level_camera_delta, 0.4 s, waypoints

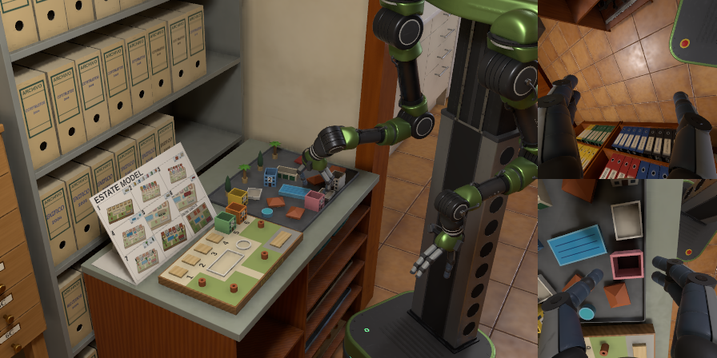R 169 1218 1964, 9 98 17, 87 1 -50, 67, tips 0 -43 145, 12 42 147, -12 42 146. L 497 1267 1543, -37 90 -23, 78 43 46, 126, tips 0 75 145, 12 -74 147, -12 -74 147. Base. Camera 2095, 0 52 85, 100 0 0

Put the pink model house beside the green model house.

R499547500501501498501t500500500i500500500m500500500 L500500500 B500500500
